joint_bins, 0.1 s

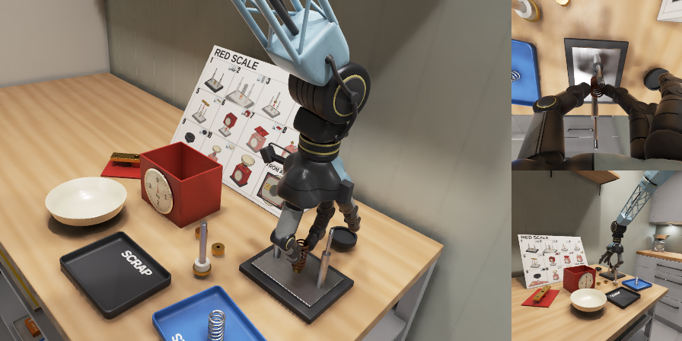R joints 43 44 3 93 -3 41 -14, 622 -472 78, 3 -2 -100, 91 -41 4, 19, tips 0 -22 175, 30 110 168, 0 20 177, -30 111 168. Torso joints 516. Camera 72 -541 514, 84 25 -49, 34 -94 9

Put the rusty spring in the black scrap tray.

128 122 128 129 128 133 128 7 128 128 128 128 126 129 128 127 127 128 127 129 128
